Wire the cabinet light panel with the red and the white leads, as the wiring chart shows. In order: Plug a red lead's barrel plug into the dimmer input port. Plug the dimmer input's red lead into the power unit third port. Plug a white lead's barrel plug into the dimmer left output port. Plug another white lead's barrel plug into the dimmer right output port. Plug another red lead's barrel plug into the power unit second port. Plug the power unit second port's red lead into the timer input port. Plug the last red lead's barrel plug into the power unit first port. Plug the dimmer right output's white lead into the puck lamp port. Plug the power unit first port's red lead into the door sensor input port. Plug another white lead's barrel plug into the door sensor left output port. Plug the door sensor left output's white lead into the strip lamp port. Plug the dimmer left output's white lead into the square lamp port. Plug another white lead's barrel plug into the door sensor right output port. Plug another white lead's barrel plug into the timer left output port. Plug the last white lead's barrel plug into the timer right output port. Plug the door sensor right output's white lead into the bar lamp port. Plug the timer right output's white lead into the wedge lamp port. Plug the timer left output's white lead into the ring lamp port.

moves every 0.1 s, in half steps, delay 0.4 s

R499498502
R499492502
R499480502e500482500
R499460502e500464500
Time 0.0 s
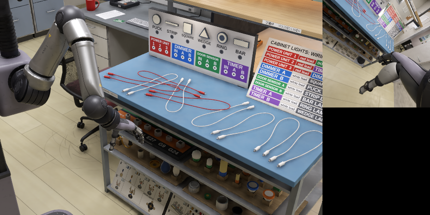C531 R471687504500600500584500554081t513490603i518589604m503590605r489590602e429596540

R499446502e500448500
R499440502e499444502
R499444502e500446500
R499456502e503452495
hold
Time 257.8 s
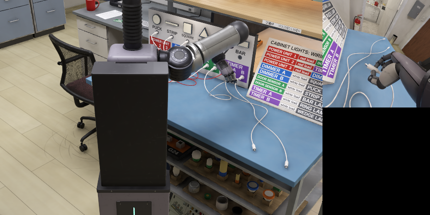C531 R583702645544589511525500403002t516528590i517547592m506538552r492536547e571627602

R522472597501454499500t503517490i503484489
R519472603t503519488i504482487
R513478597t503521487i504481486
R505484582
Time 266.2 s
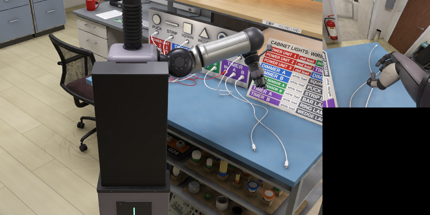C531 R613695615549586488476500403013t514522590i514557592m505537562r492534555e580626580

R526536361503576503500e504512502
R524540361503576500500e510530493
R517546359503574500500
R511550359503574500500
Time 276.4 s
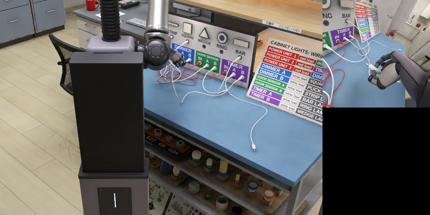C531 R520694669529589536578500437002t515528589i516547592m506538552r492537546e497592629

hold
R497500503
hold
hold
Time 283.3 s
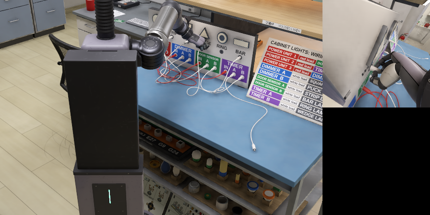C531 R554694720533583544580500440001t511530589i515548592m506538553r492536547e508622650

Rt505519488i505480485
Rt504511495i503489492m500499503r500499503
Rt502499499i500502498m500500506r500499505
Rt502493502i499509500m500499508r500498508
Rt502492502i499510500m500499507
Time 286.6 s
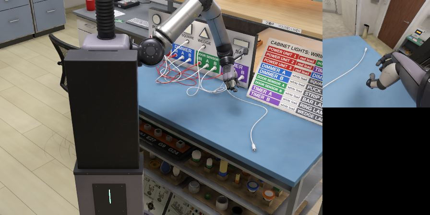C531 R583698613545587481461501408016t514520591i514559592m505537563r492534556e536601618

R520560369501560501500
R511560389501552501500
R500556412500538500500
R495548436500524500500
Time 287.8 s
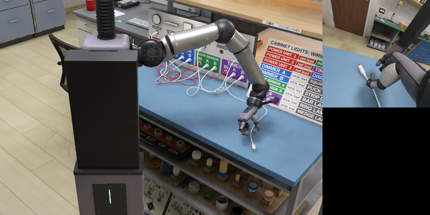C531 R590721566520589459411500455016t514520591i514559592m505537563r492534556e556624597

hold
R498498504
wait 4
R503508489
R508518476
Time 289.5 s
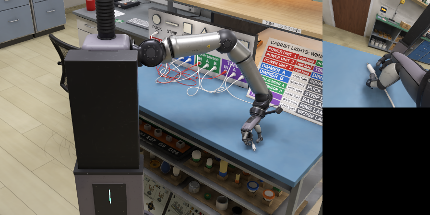C531 R593730559520589459411499455016t514520591i514559592m505537563r492534556e558634593

Ri500495500
Rt500501500i500495500
Rt500502500i500495500
Rt500503500i501495500
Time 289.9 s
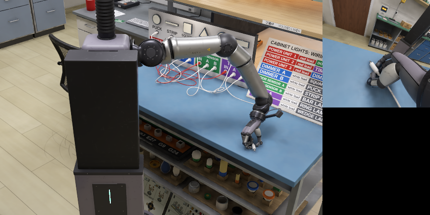C531 R593732559521589459411500455010t514524591i514555592m505537563r492534556e559636592

Rt500502500i501495500
Rt500506497i501493496m500500499r500500499
Rt502514492i503487490m501500497r500500497
Rt502518490i503485488
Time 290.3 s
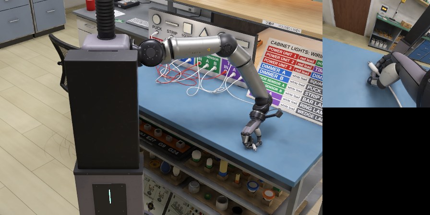C531 R593732559521589459411500455007t515525591i515551592m505537563r492534556e559636592

R497496500t502512494i503489493m500500497
R497488503t501508497i501491496m500500497r500500498
R497476506r500500498
R494460517500498500500m500500497r500500498
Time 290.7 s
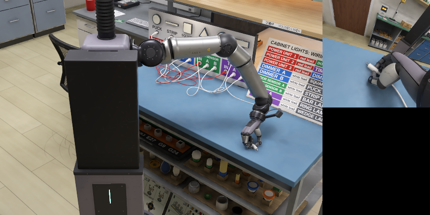C531 R593733559520589459411500454002t514527590i515547591m505537562r492534555e559636592

R489446532501494499500r500500498
R478436556500480500500
R472430578500464500500m500500498r500500498
R464430602500450500500
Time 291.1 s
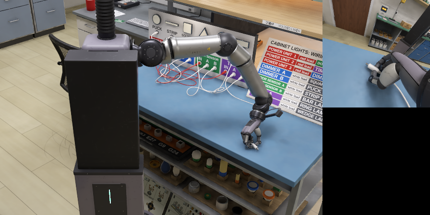C531 R593731559520589459411500454002t514528589i515548591m505537558r492534552e559635593

R459430620500440500500t502510496i503489493m500500498r500501498
R457436633500436500500t502512494i503487491m500500498
R454442638500434500500t503514493i504485490m500501498e438428568
R455448640500434500500t503516491i504484488r500501499
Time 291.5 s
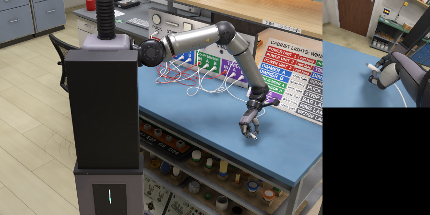C531 R591722566524589462416500446002t514528589i515548592m505537556r492534550e556624598

R455454643500434500500t503518490i504482487
R456458644499434501500t503519489i504482486r500501499
R459460644500434500500
R459462644500436500500
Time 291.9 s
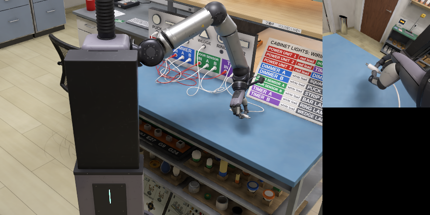C531 R585711587536589473439501421001t514529589i515547591m505537553r492535548e547609608

R461464646500436500500
R462468644500436500500
R463470646500434500500t503517491i504483488e450488541
R468472647501434501500t503513494i503486491m500500499r500501499e452494539
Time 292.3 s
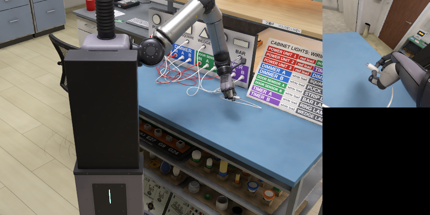C531 R578704611544589487472500404001t514529589i516547591m505538553r492536547e537602618

R469474649501434501500t502508497i502490494
R472476649500436500500i502491495
R476478651501436499500t502510496i503489493
R479480651501434499500t502510496i502490494
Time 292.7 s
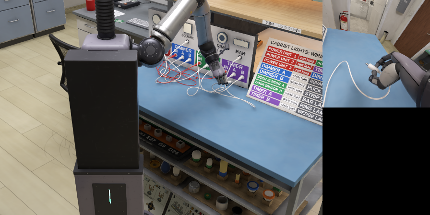C531 R572699635545589504509500400001t514529589i516547591m505538553r492536547e528599624

R484484651503434500500t502512494i502488492m500500501
R492488638501438501500t502514493i503487491
R501492622500448500500t502516492i503485489
R510496599500464500500t503518490i504483487
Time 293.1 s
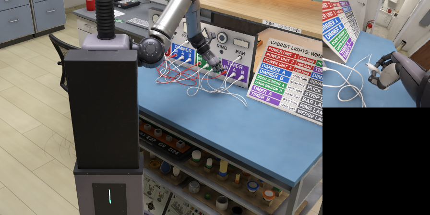C531 R568695661541589519544499410002t515528590i516547592m505538552r492537546e522599630

R515500578501480499500t503519489i504482486r500499501
R515502552
R512502530
R507500513
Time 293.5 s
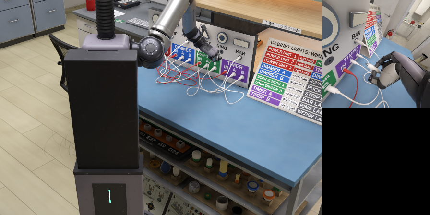C531 R566693684531589532572500431002t515528589i516547591m505538553r492537546e520603635

R503498506t503515492i504485489r500500499
Rt502510496i502488493m500500499r500501499
Rt502507497i502491494
hold
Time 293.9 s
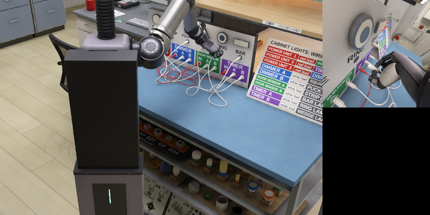C531 R568694695529589535578500437001t515529589i516547591m505538553r492536547e521608638

hold
hold
hold
R499498496
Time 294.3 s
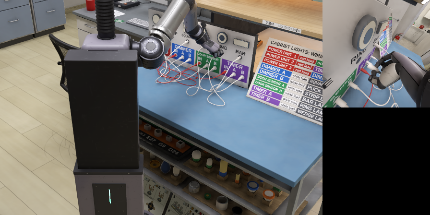C531 R569694696529589535578500437002t515528590i516547592m505538552r492537546e521609639

R497498494
hold
hold
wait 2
R505500509497500503500
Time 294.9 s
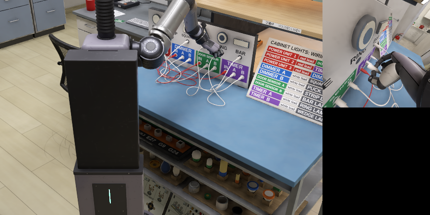C531 R569694696529589535578500437002t515528590i517547591m505538552r492537546e521609639

R511502517496500504500
R515502519
R513500517
R509498513501500499500
R507498510503498497500
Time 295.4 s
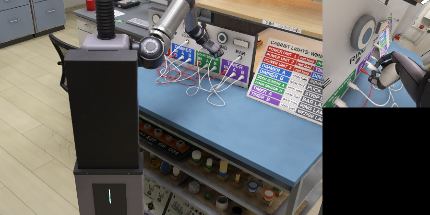C531 R569694696528589535578500437002t515528590i517547591m505538552r492537546e521609639

R504496507506500495500
R503494506506500495500
hold
Rt503510496i501490494m500500501r500499501
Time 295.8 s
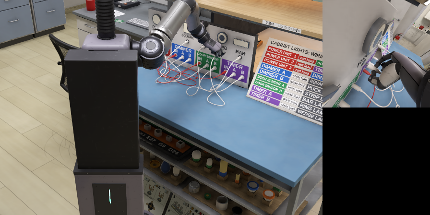C531 R571695699527590534578500437002t515528590i517547591m505538552r492537546e522613640

Rt503512495i502488493
Rt503514493i502487491
Rt504516492i503485489
Rt504518490i504484488
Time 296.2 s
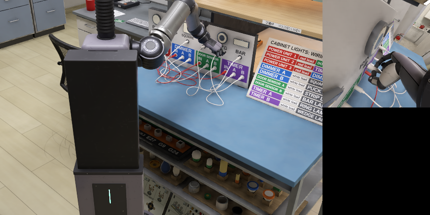C531 R572694700529589536578500437002t515528590i517547591m505538552r492537546e522613641

R501498501503500497500t504520489i504482487
R501498504510504493500t504521488
R503498509515506489500e481502512
R504498513515504489500i505481486
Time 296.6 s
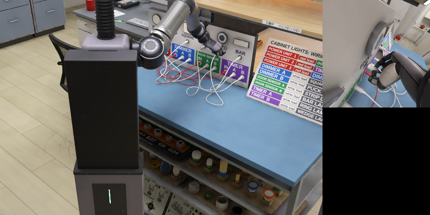C531 R572694701529588536578500437002t515528589i516547591m505538553r492536547e522613641

R505498514510502490500
R506496516507500493500
R509496519
R509496522t504520488i505480485
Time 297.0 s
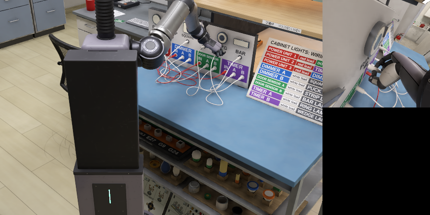C531 R572694701532586539577500436001t514529590i516547591m505538553r492536547e521613641

R510496523
R508498520
R504496516
R502496511
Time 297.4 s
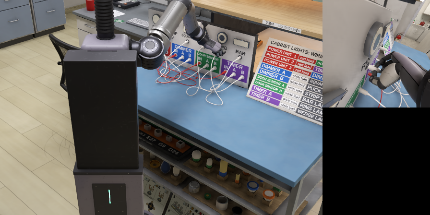C531 R573694702536583543576500435001t513529589i515547592m505538553r492536547e519614643

R500498506
R497498503
R496498498
R494498497
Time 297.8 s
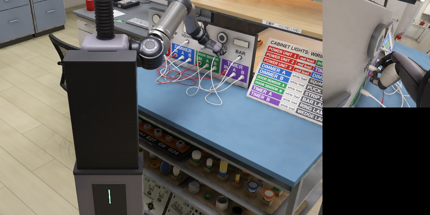C531 R574694703537583543576500435001t512529589i515548592m505538553r492536547e519615643

hold
hold
hold
R496496501500500500500t505521487i505479484
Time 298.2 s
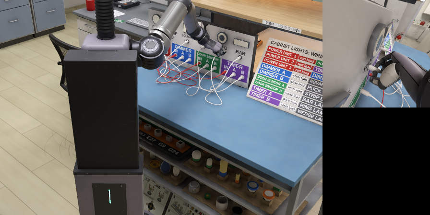C531 R574694703537582543576500435001t512529589i515547592m505538553r492536547e519614643

Rt504517490i504483488m500499501r500500501
Rt502507497i501494495m500499504r500499504
Rt501496500i499506499m500497507r500500506
R497498500t501493502i499509500m500499507r500498507
Rt502491502i499509500m500500504
Rt501494501m500501504r500498504
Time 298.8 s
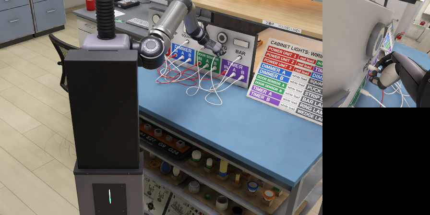C531 R574694703537583543576500435001t513529590i515547592m505537553r492536547e519614643

Rt501498500i500502500m500500502r500499503
Rt500500499m500500502
R489492485i500499500
R474484469m500501502r500501501
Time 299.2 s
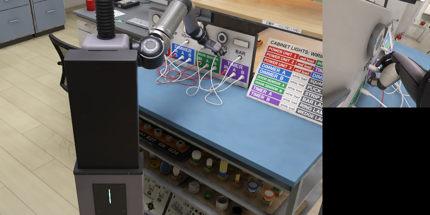C531 R573694703536582543576500435012t514522591i514556592m505536560r492534554e519614643

R455474446m500501501
R438470424r500501499
R420468402
R408468386e448410450
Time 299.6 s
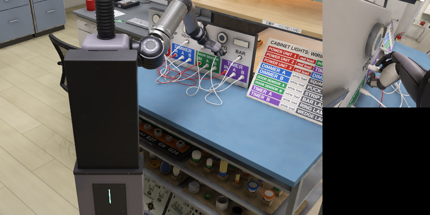C531 R573694702536583543576500435013t515522590i514557592m505536562r492533557e519613643

R403470377
R401474376
R410478385
R420484399
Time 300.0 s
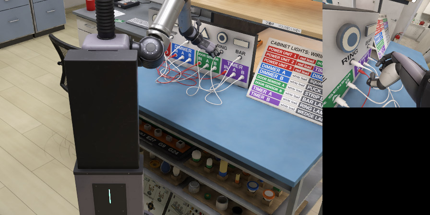C531 R563689690536582544577500436013t515522590i514557592m505537563r492534556e515602637

R437488420
R451492439
R469494461
R482496478
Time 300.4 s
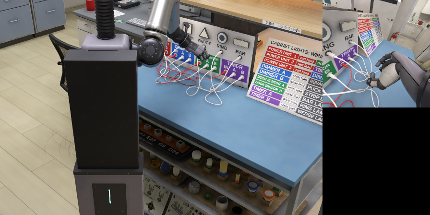C531 R547685671536582544577500436013t515522590i514557592m505537563r492534556e505589629

hold
hold
hold
hold
